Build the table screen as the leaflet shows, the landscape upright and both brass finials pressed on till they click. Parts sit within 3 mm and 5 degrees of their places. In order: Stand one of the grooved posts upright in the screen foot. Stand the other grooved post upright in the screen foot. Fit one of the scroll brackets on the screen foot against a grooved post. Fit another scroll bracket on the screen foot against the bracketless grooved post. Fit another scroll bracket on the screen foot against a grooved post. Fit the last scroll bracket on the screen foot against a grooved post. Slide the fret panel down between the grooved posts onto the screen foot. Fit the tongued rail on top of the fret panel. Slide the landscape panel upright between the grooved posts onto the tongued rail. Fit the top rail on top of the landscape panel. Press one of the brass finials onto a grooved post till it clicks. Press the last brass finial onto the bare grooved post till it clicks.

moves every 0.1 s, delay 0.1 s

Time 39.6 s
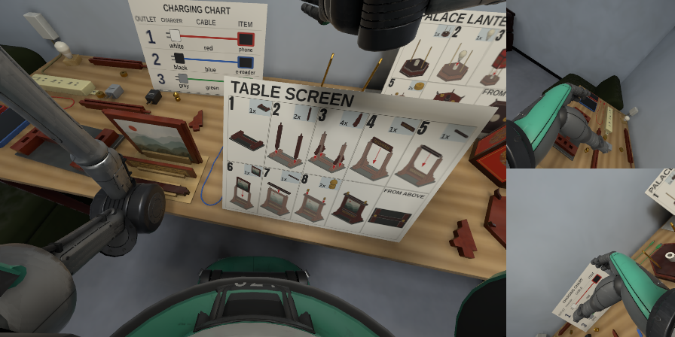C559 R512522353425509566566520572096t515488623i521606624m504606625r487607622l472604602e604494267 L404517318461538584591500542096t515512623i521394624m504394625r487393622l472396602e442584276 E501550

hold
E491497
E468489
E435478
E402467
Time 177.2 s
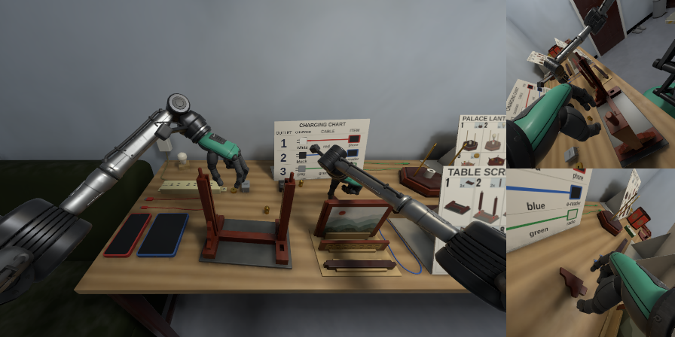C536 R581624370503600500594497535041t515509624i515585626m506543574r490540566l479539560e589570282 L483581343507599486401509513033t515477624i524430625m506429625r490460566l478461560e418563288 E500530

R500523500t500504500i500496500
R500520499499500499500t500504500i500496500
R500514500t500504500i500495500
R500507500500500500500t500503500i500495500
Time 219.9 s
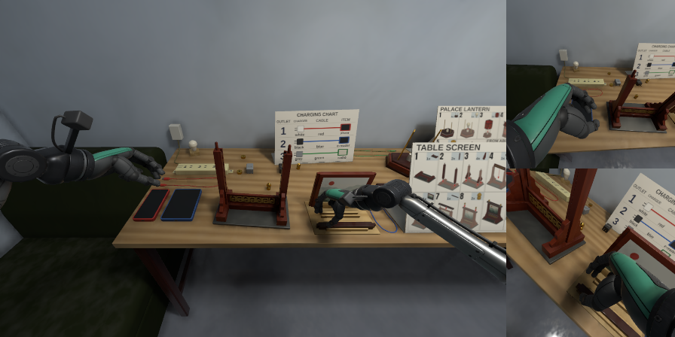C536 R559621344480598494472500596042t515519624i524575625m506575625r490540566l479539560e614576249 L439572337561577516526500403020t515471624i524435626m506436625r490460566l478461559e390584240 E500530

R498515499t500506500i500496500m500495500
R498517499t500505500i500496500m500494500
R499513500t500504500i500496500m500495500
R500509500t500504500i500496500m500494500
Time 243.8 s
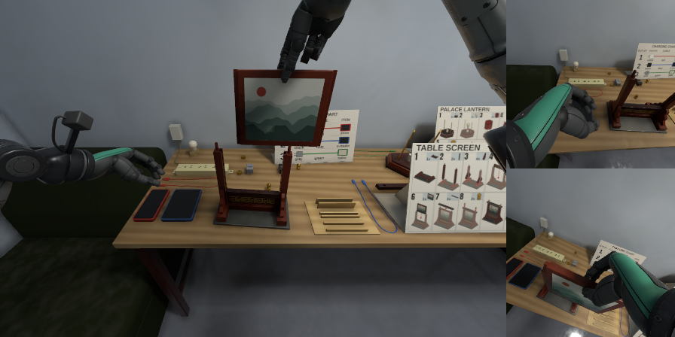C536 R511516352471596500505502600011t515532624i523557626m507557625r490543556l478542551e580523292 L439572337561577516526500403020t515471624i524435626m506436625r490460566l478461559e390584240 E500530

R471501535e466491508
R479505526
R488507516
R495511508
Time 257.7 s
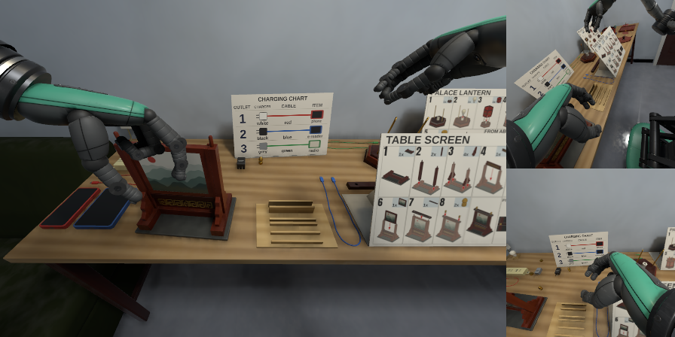C539 R560526331438577516525501597028t515525625i524568626m506568625r490541566l478539559e622547250 L468542292530592476427506432042t515481624i524424626m506425625r490460566l478461559e385560258 E500530

B531434502
B531434502
B530434501
B529435501
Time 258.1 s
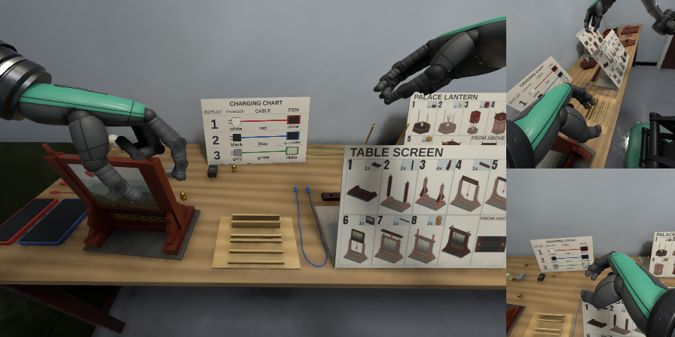C540 R560526331438577516525501597028t515525625i524568626m506568625r490541566l478539559e622547250 L468542292530592476427506432042t515481624i524424626m506425625r490460566l478461559e385560258 E500530

B529438501
B528440501
B526444501
B524448502
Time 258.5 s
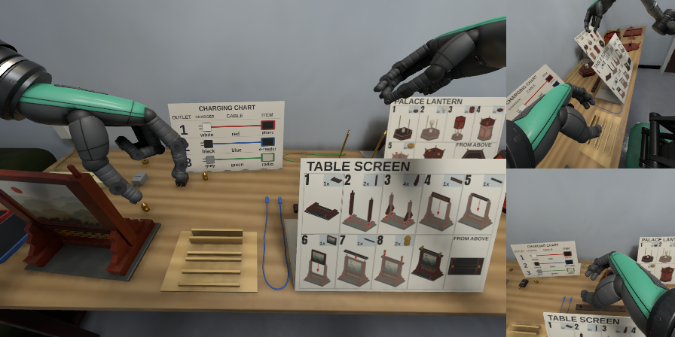C540 R560526331438577516525501597028t515525625i524568626m506568625r490541566l478539559e622547250 L468542292530592476427506432042t515481624i524424626m506425625r490460566l478461559e385560258 E500530

B522452501
B520456501
B517462501
B514468501
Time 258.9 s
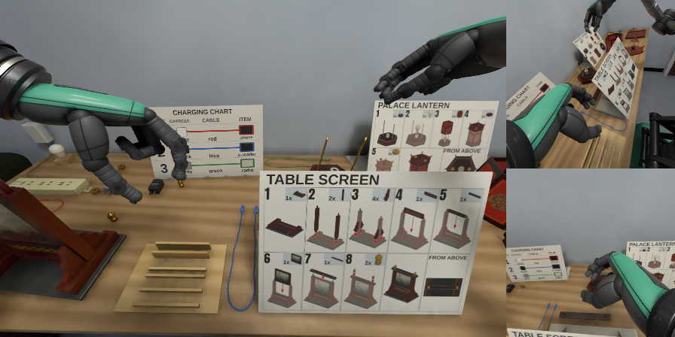C540 R560526331438577516525501597028t515525625i524568626m506568625r490541566l478539559e622547250 L468542292530592476427506432042t515481624i524424626m506425625r490460566l478461559e385560258 E500530

B512475500
B509481500
B506488500
B503494500
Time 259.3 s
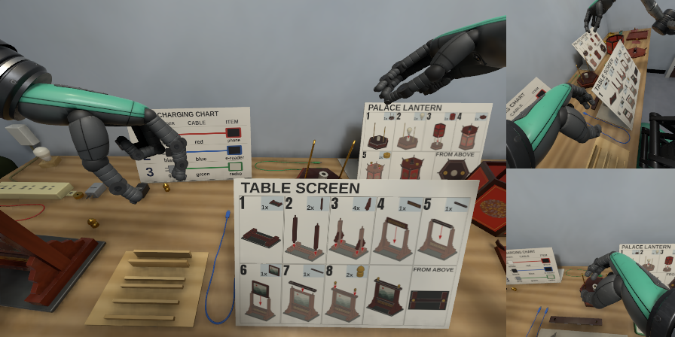C540 R560526331438577515525501597028t515525625i524568626m506568625r490541566l478539559e622547250 L468542292530592476427506432042t515481624i524424626m506425625r490460566l478461559e385560258 E500530

hold
hold
hold
hold
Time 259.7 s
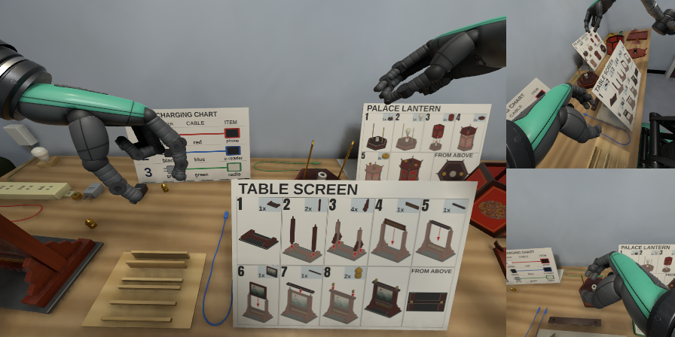C539 R560525331438577516525501597028t515525625i524568626m506568625r490541566l478539559e623547250 L468542292530592476427506432042t515481624i524424626m506425625r490460566l478461559e386560258 E500530

hold
L503499509504500500500
L505497518509501500500
L508496529514502501500
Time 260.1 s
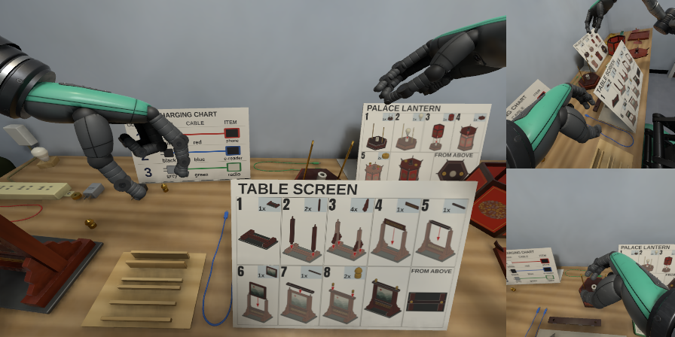C539 R560526331438577516525501597028t515525625i524568626m506568625r490541566l478539559e622547250 L469541296529594482426510433042t515481624i524424626m506425625r490460566l478461559e387560260 E500530

L511497537517502501500
L514500539519503500500
L515503538519505500500
L517508534519507500500
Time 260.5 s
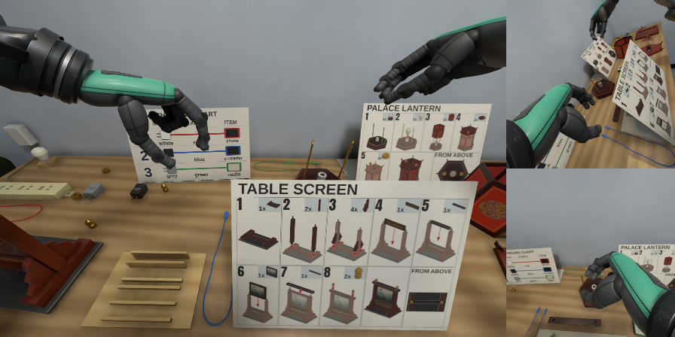C540 R560526331438577516525501597028t515525625i524568626m506568625r490541566l478539559e622547250 L476542315528596507422527444042t515481624i524424626m506425625r490460566l478461559e392562266 E500530

L519512530518508500500
L521518524517510500500
L522524520516512500500
L524529515515513500500
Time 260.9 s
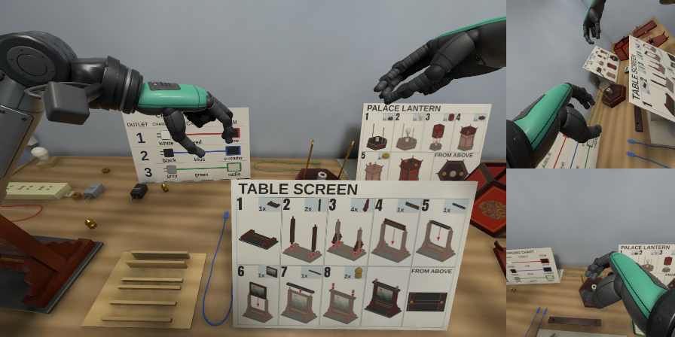C539 R560526331438577516525501597028t515525625i524568626m506568625r490541566l478539559e622547250 L484549325530593523415537462042t515481624i524424626m506425625r490460566l478461559e397568268 E500530

L525532510513514500500
L525534506511516500500
L524535503510517501500
L523534501509517502500
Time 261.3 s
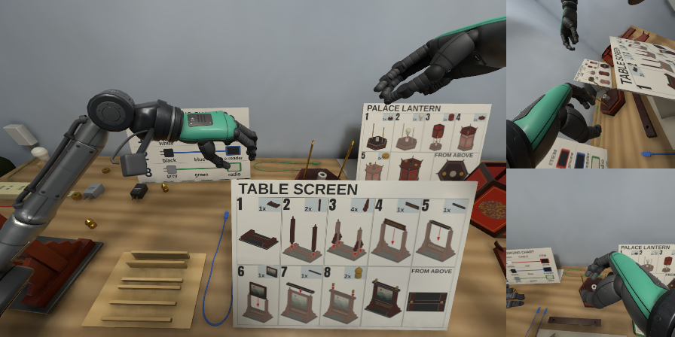C539 R560526331438577516525501597028t515525625i524568626m506568625r490541566l478539559e622547250 L494563328535588531409540489042t515481624i524424626m506425625r490460566l478461559e403576267 E500530

L521531500508517502500
L518528499507517502500
L517525499506518502500
L516522499506518502500
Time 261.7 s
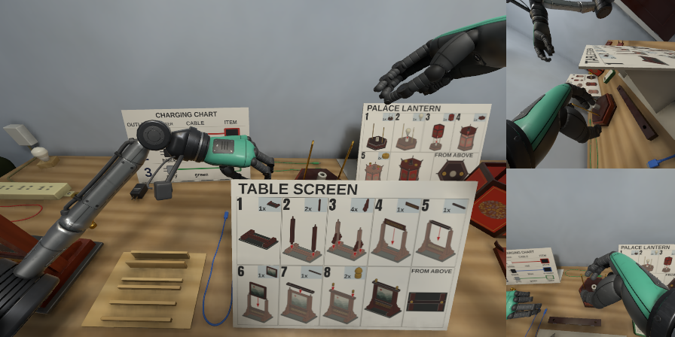C539 R560526331438577516525501597028t515525625i524568626m506568625r490541566l478539559e622547250 L503575328540586531409537517042t515481624i524424626m506425625r490460566l478461559e409581269 E500530

L515520499506518502500
L513519499506518503500
L512517499505518503500
L512515499505519503500
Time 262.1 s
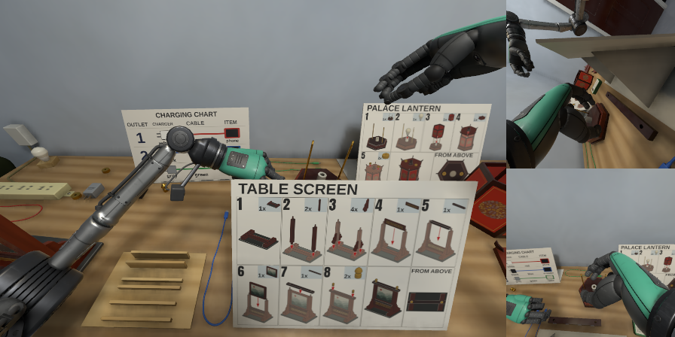C539 R560526331438577516525501597028t515525625i524568626m506568625r490541566l478539559e622547250 L509584327545586526416531544042t515481624i524424626m506425625r490460566l478461559e416582273 E500530

L511515500505519503500
L511514500505518504500
L510513499504518504500
L510512498504518504500
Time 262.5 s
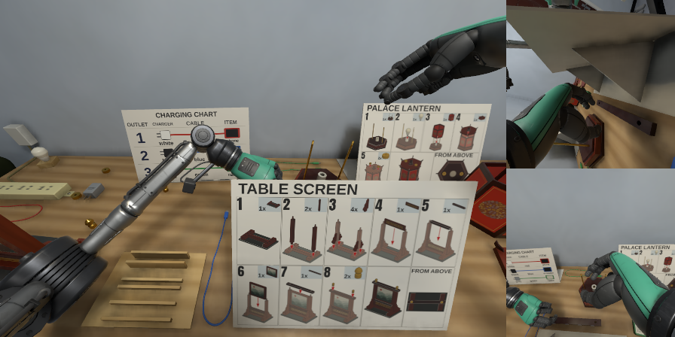C540 R560526331438577516525501597028t515525625i524568626m506568625r490541566l478539559e622547250 L514590327547586519430523568042t515481624i524424626m506425625r490460566l478461559e424579278 E500530

L510511499505518504500
L509510499505518504500
L509510499504518504500
L509510498504518504500e520485513
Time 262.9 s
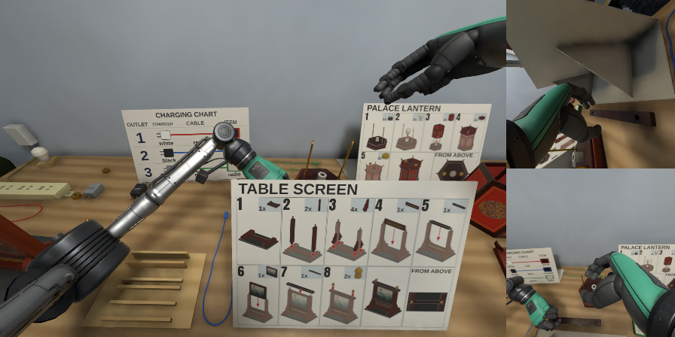C539 R560526331438577516525501597028t515525625i524568626m506568625r490541566l478539559e622547250 L518595326546588512450514586042t515481624i524424626m506425625r490460566l478461559e433575284 E500530

L509509498504519504500e518480514
L508509499504519504500e518478513
L508509499504518504500e520478512
L508508498504518504500e523480509
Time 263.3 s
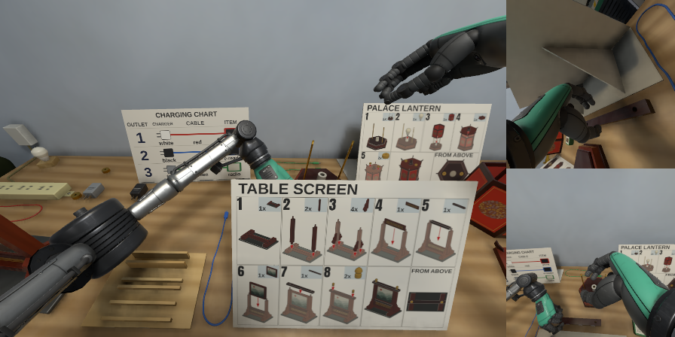C539 R560526331438577516525501597028t515525625i524568626m506568625r490541566l478539559e622547250 L522600325543590504479506598042t515481624i524424626m506425625r490460566l478461559e442567289 E500530

L508508498504517504500e525482508
L507507498503514504500e521483506
L505505499502511503500e516488503
L503502500502507501500e511493502
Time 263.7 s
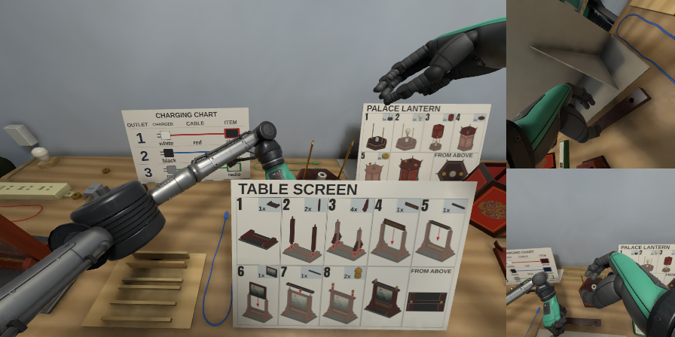C539 R560526331438577516525501597028t515525625i524568626m506568625r490541566l478539559e622547250 L524603325539592499497502600042t515481624i524424626m506425625r490460566l478461559e451560291 E500530

L502501500501503501500
hold
hold
L500500499500500500500
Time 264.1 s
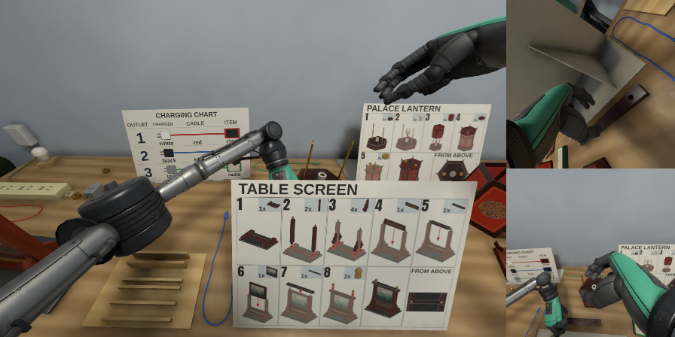C539 R560526331438577516525501597028t515525625i524568626m506568625r490541566l478539559e622547250 L524603325538593499500501600042t515481624i524424626m506425625r490460566l478461559e452559292 E500530

hold
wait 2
L499507501501500500500
L499515501501500501500
L500523501501500501500
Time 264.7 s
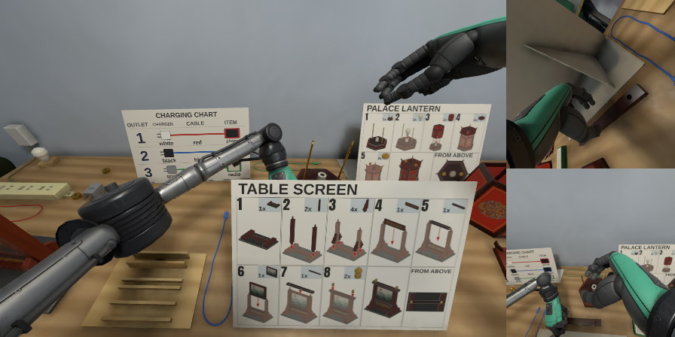C539 R560526331438577516525501597028t515525625i524568626m506568625r490541566l478539559e622547250 L524606325537593500500500600042t515481624i524424626m506425625r490460566l478461559e453560291 E500530

L502525501501500501500e506504498
L503521500e506501499
L503514500e504499500
L501508500e502498500
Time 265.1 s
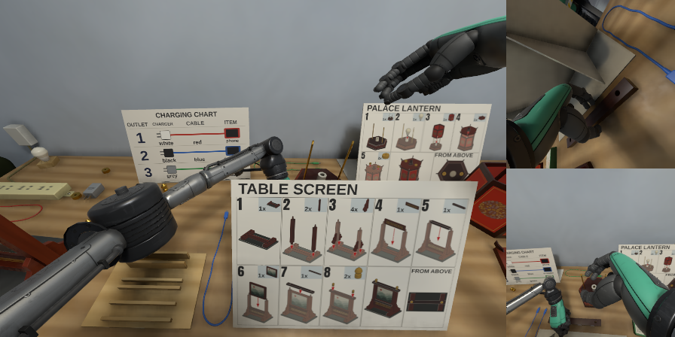C540 R560526331438577516525501597028t515525625i524568626m506568625r490541566l478539559e622547250 L525615325536593500500500600042t515481624i524424626m506425625r490460566l478461559e455561290 E500530

L501505500e501498500
hold
hold
hold
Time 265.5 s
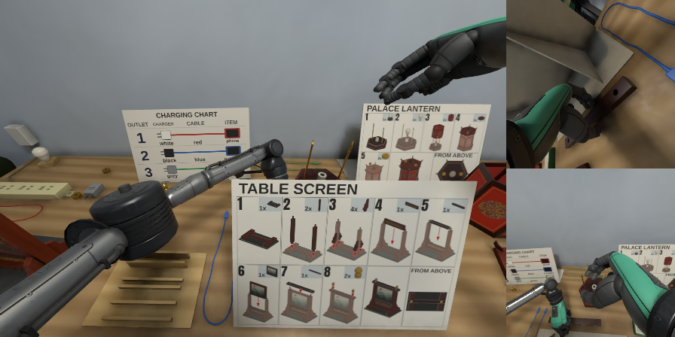C539 R560526331438577516525501597028t515525625i524568626m506568625r490541566l478539559e623547250 L525616325537593500500500600042t515481624i523425625m506425625r490460566l478461559e456560291 E500530

Li501500500
Lt500497500i501503500m500503500
L501505500t500495500i500505500m500505500
L501507500t500495500m500505500
Lt500496500m500505500
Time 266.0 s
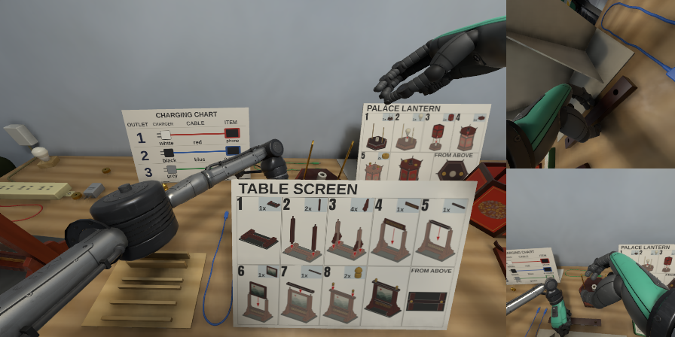C539 R560525331438577516525501597028t515525625i524568626m506568625r490541566l478539559e622547251 L525616325537593500500500600036t515478624i523426625m506428626r490460566l478461559e456560291 E500530

L501507502502499500500t500496500i500504500m500505500
Lt500496500i501504500m500505500
Lt500496500m500505500
Lt500496500m500505500
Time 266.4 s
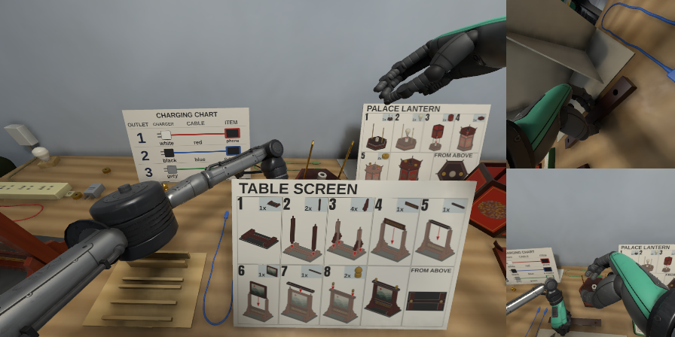C539 R560525331438577516525500597028t515525625i524568626m506568625r490541566l478539559e623547251 L525616325537593500500500600029t515474624i523426625m506434626r490460566l478461559e456560291 E500530

L501507502t500501500m500501500
hold
Lt500495499i500501500m500504499
Lt501485496i499506499m500508497r500500498l501500498
Lt502477493i499510498m499512495r500500497
L501504502t502477493i499512498m499513495l501500497e498497502
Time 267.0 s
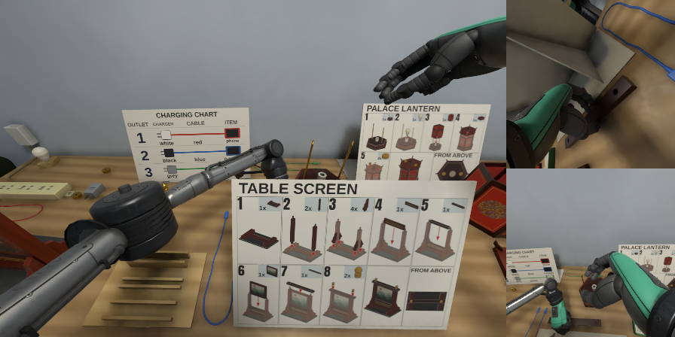C539 R560525331438577516525500597028t515525625i524568626m506568625r490541566l478539559e623547251 L525616325537593500500500600026t515472624i523427625m507436626r490460565l479460558e456560291 E500530

L501502502t502479493m499514494r500500497e497494502
L500501502i500504500m500516493r500500497l500500498e498497502
L500501501501500500500l500500498
Lr500500497l500500498
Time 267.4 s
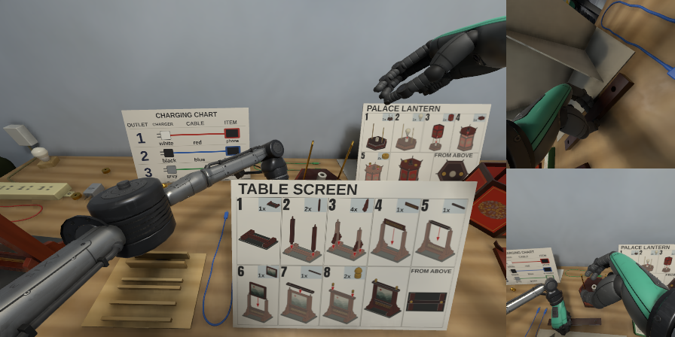C539 R560526331438577516525501597028t515525625i524568626m506568625r490541566l478539559e622547250 L526616325537593501500499600021t516470624i523433624m507435626r490460561l479460556e455559291 E500530

hold
Lt500481493r500499497l500499498
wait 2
L499500500t499481494r500499498l500499498
L499499500
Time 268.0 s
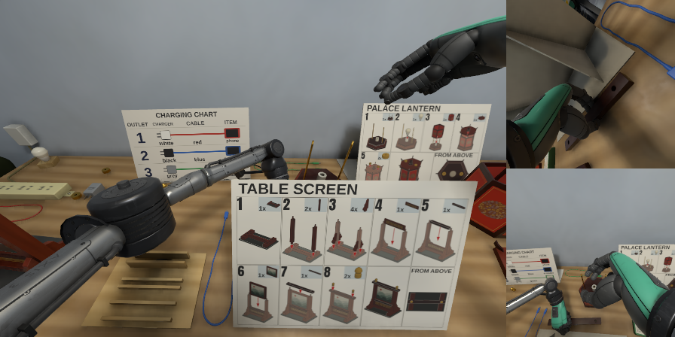C539 R560526331438577516525501597028t515525625i524568626m506568625r490541566l478539559e622547250 L525616325537593501500499600021t516470624i523433624m507435626r490459557l478459552e455559291 E500530

L500497500t499484495i501501499m498515494e499495502
L500495500t498487497i501500500m499513495r499499499
L499492500500499500500t498487496m499513495
L497488500501497500500r499499499
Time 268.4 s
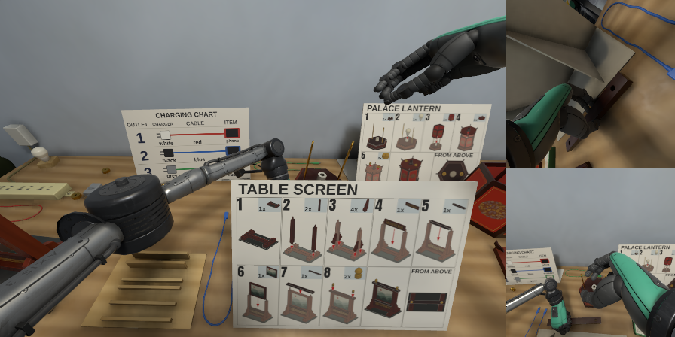C539 R560526331438577516525501597028t515525625i524568626m506568625r490541566l478539559e622547250 L525615325536593501500499600022t516470624i524432624m506435626r490458556l478459551e454557292 E500530

L493480501503493500500
L489473501504490501500t498486496r500499500
L485468502505486501500t499484495i499503499m499514494
L483465502506483501500t499482494i499504499m499515493e459486501
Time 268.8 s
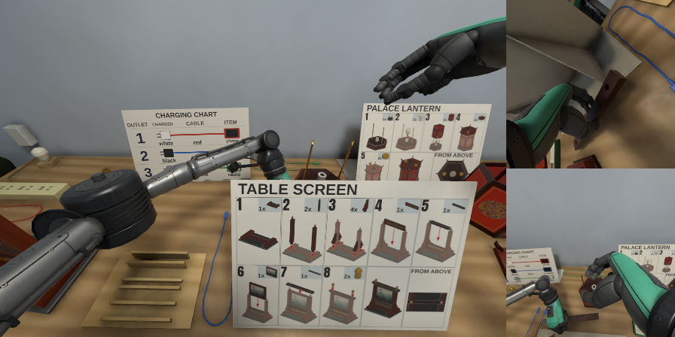C539 R560526331438577516525501597028t515525625i524568626m506568625r490541566l478539559e622547250 L522606326535593510488494599022t515470624i524432625m506435626r490457556l478458551e441555293 E500530

L481463502507483502500t500481494m499516493e461482499
L479464502507484504500e466480498
L478464504508484505500
L477464506508484507500
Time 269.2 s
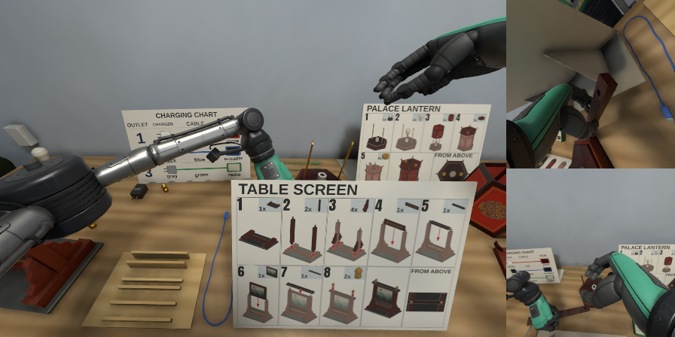C539 R560525331438577516525501597028t515525625i524568626m506568625r490541566l478539559e622547250 L513590328526592528464482592022t513471624i523433624m506435626r490457556l478458551e426546292 E500530

L476463506508485507500t503479493
L475464506508485508500
L474465506509485509500e484473494
L474465506508486509500e487472494
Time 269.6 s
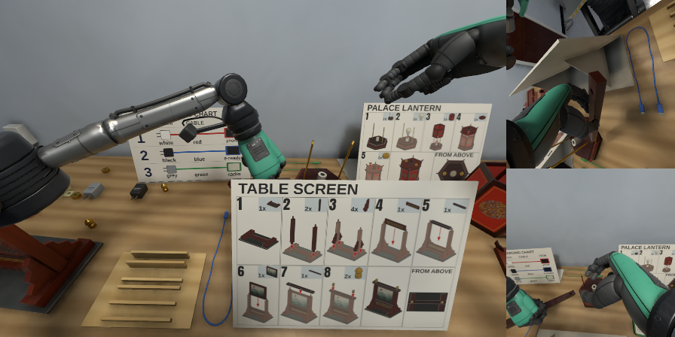C540 R560525331438577516525501597028t515525625i524568626m506568625r490541566l478539559e622547250 L502574331507590544448466578021t515470624i523432624m506435626r490457556l478458551e418535290 E500530

L473465506507485508500t500481493
L472466506507484508500
L470467506507484506500
L468468504506483505500
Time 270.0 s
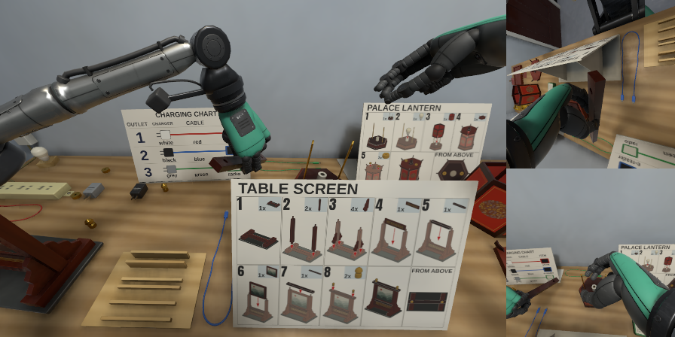C540 R560525331438577516525501597028t515525625i524568626m506568625r490541566l478539559e622547250 L489559334486584553437451560021t515470624i523432625m506435626r490457556l478458551e412526286 E500530

L467471503504482503500
L467473502503481500500e483487487
L467477500502482498500e479490484
L467480499502482496500
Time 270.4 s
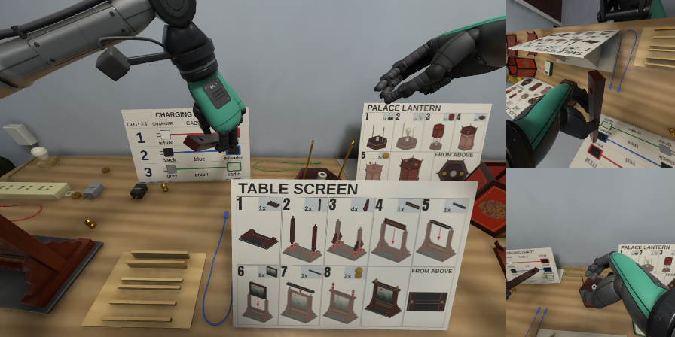C540 R560526331438577516525501597028t515525625i524568626m506568625r490541566l478539559e622547250 L473546335469580551423448535021t515470624i523432625m506435626r490457556l478458551e404521281 E500530

L467483498501482494500
L466485498501482493500
L464487500501483493500t499481494
L461489501501483493500
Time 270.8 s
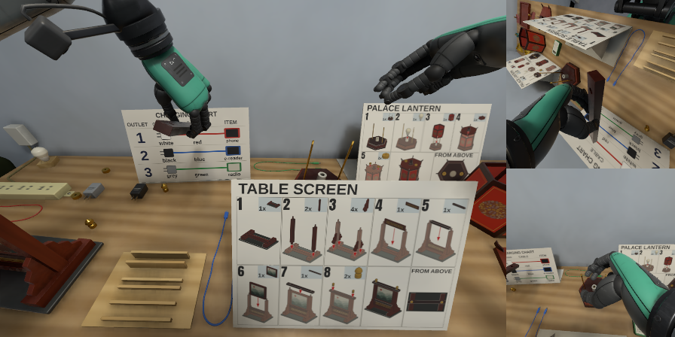C540 R560526331438577516525501597028t515525625i524568626m506568625r490541566l478539559e622547250 L460541334465582544412454515021t515470624i523432625m506435626r490457556l478458551e394522273 E500530

L459491503501483493500e477503478
L457492504502482494500e480502477
L455492505502482494500e482504477
L454493506502482494500e484505479
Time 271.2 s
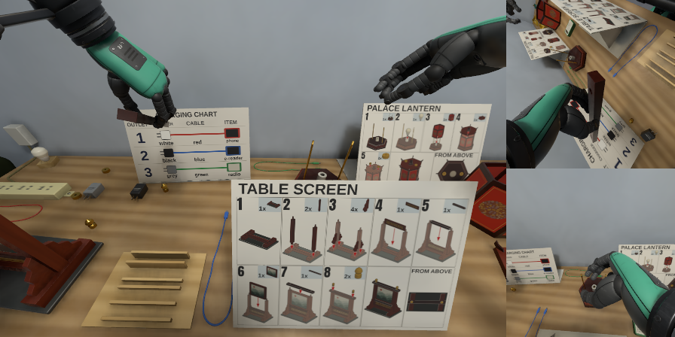C539 R560526331438577516525501597028t515525625i524568626m506568625r490541566l478539559e622547250 L439537336463586536407465487021t515470624i523432625m506435626r490457556l478458551e386523263 E500530

L452494508503482494500e485506479
L451494509503482494500e487506480
L450495508503483494500e489505482
L449496509503483495500e491504483
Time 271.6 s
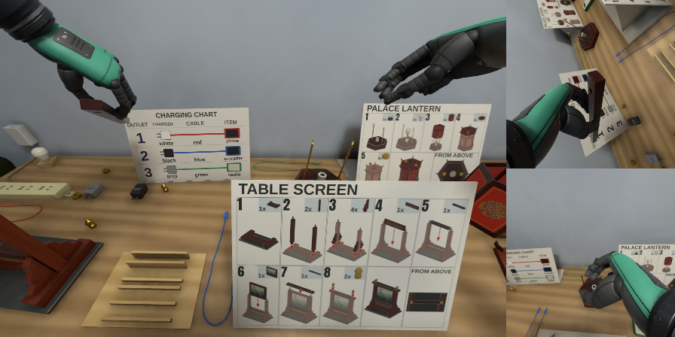C539 R560526331438577516525501597028t515525625i524568626m506568625r490541566l478539559e622547250 L421535339463588530410474465021t515470624i523432625m506435626r490457556l478458551e380526255 E500530

L448496510503482495500
L447496510503482495500
L446497511504482495500
L448497511504483495500
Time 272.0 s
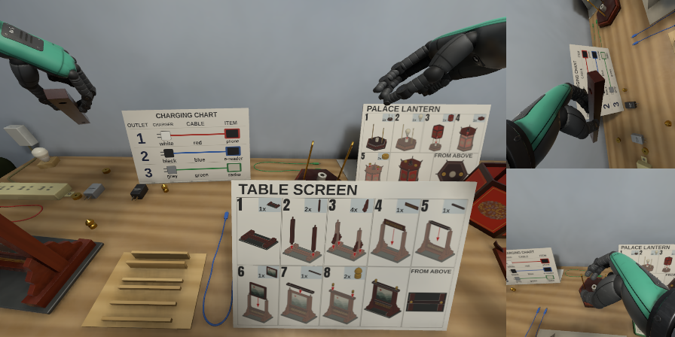C539 R560526331438577516525501597028t515525625i524568626m506568625r490541566l478539559e622547250 L398534343463590524421483442021t515470624i523432625m506435626r490457556l478458551e378528250 E500530

L454497509503485496500
L463497508502488497500
L474498506502491498500
L483498504502494499500t498481494i500504499m500517492
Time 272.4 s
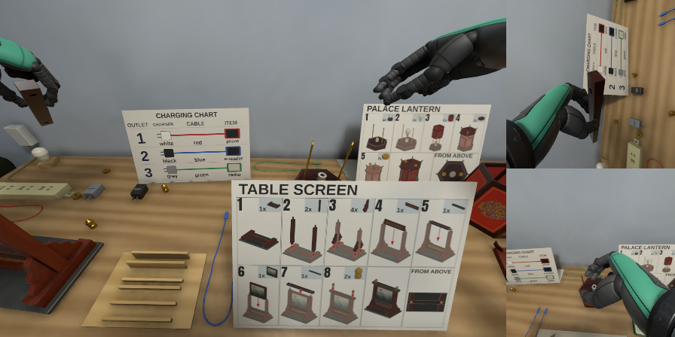C539 R560526331438577516525501597028t515525625i524568626m506568625r490541566l478539559e623547250 L379533346465592519434490426021t515470624i523432625m506435626r490457556l478458551e378528250 E500530

L491499502501497500500
hold
hold
hold
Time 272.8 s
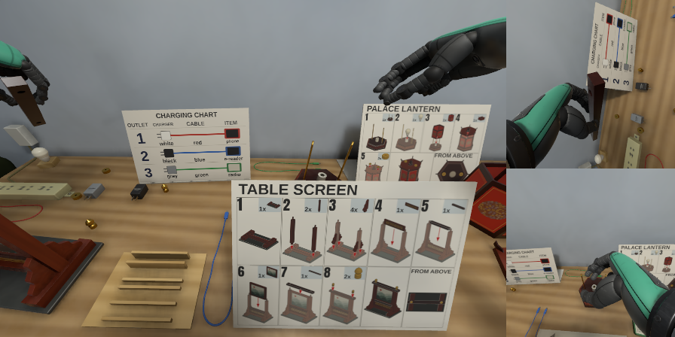C539 R560526331438577516525501597028t515525625i524568626m506568625r490541566l478539559e623547250 L376533347464591519437491423021t514470624i523433624m507435626r490457556l478458551e378528250 E500530

L500499499
hold
L500498499
hold
Lt500480494i500502500
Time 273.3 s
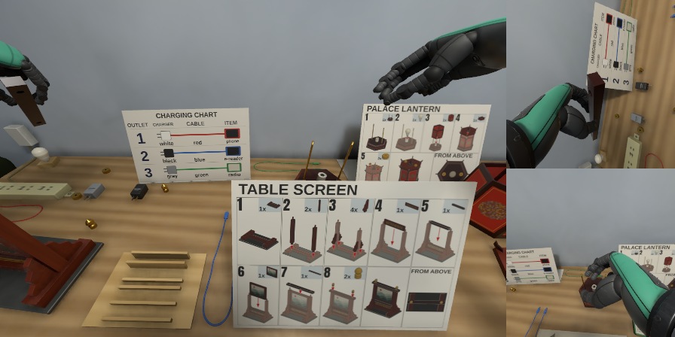C539 R560526331438577516525501597028t515525625i524568626m506568625r490541566l478539559e622547250 L376533347464591519437491423021t514470624i523433624m507435626r490457556l478458551e378528250 E500530

hold
hold
L504502498500499500500
L508506497499498501500
